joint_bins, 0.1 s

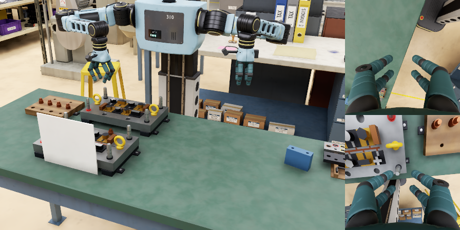R joints 76 66 -78 135 -95 93 -16, 348 -203 147, 1 0 -100, -10 -100 -1, 35, tips 18 -26 131, 19 26 131, -19 23 130, -19 -23 131. L joints 117 107 -101 128 -87 106 -140, 307 423 219, 0 1 -100, -95 -30 0, 38, tips 19 27 131, 19 -27 131, -19 -27 131, -19 28 131. Torso joints 743. Base. Camera 1655 651 717, -84 -33 -44, -37 93 1

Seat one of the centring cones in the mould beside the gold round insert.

128 129 129 113 128 128 131 82 128 128 128 128 128 128 128 128 128 128 128 128 128 128 128 128 128 128 128 88 128 128 128 128 128 128 128 128 128 128 128 128 128 128 128 128
